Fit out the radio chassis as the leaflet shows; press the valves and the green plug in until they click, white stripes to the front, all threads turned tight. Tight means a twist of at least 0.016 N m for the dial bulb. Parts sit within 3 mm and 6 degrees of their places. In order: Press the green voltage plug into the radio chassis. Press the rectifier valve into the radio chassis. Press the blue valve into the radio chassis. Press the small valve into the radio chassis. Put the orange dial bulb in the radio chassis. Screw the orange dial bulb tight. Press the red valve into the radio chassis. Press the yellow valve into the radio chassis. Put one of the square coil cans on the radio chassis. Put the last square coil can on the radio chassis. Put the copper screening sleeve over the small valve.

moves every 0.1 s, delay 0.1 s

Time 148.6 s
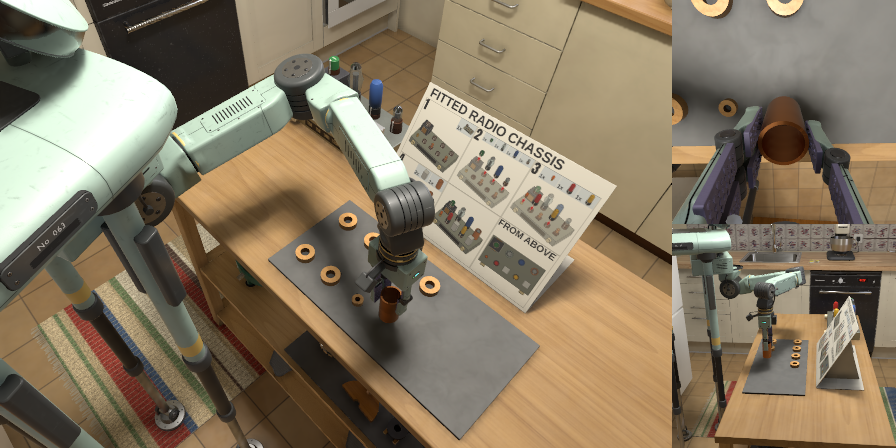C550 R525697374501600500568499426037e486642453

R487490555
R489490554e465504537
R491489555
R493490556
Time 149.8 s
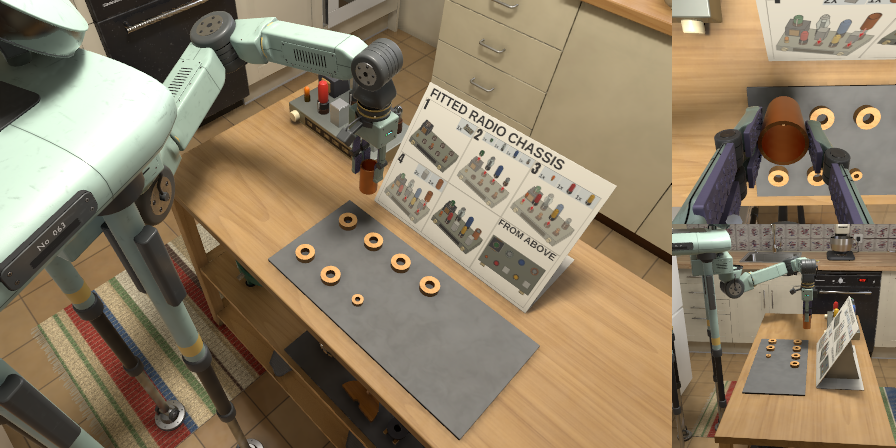C550 R519683444500600500567500426037e442640487

R512490554e489483499
R514489555
R515490553
R517491553
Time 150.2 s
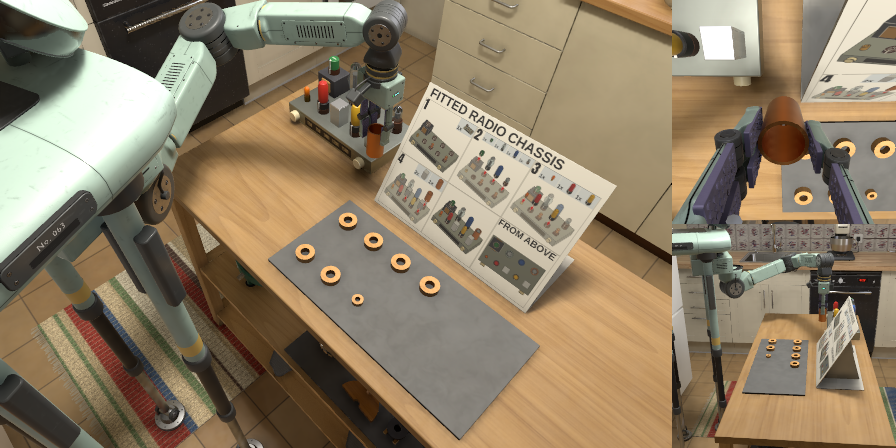C550 R524679468500600499568500426037e437636487

R519490551
R522490550
R523491550
R523492547
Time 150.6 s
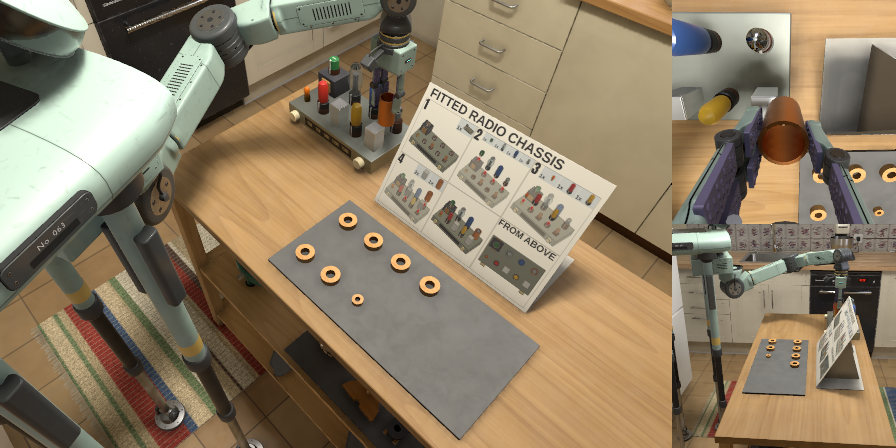C550 R532675490500600499568500426037e443636485

R521494539
R516501527
R511507517
R505511507
